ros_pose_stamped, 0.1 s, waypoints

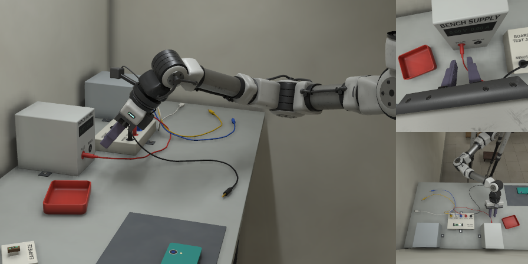R 861 96 88, 59 15 -79, 27 -96 2, 22. Camera 303 1064 524, 31 -89 -34, -93 -35 6
pose: {position: {x: 0.8614, y: 0.0957, z: 0.0882}, orientation: {x: -0.938, y: -0.133, z: -0.318, w: 0.034}}
gripper: {position: 0.0221}

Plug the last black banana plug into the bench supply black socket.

pose: {position: {x: 0.7946, y: 0.0779, z: 0.0994}, orientation: {x: -0.911, y: -0.271, z: -0.301, w: 0.076}}
gripper: {position: 0.0301}
